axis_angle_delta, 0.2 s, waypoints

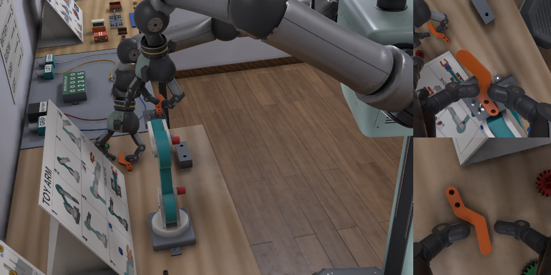R 724 -123 5, 14 39 -91, 99 -2 14, 26, tips 0 -23 128, 23 99 132, 0 21 131, -23 103 129. L 580 9 252, 2 -15 -99, -89 45 -9, 8, tips 0 15 129, 23 -78 145, 0 -10 131, -23 -78 145. Base. Camera 442 1162 876, 2 -85 -53, -100 0 -4

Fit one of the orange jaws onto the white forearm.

right position: 0.0 -0.1 -0.4; rotation: -0.25 -0.89 0.38 0.1; gripper: 2.1; thumb: 0.0 0.3 0.1; index: 0.0 0.4 -0.4; middle: 0.0 -0.4 0.0; ring: 0.0 0.1 -0.1
left position: 0.0 0.0 0.0; rotation: -0.59 0.81 0.02 0.3; gripper: 0.0; thumb: 0.0 -1.8 -1.4; index: 0.0 0.0 0.0; middle: 0.0 2.5 -1.8; ring: 0.0 0.0 0.0
base: 0.0 0.0 0.0
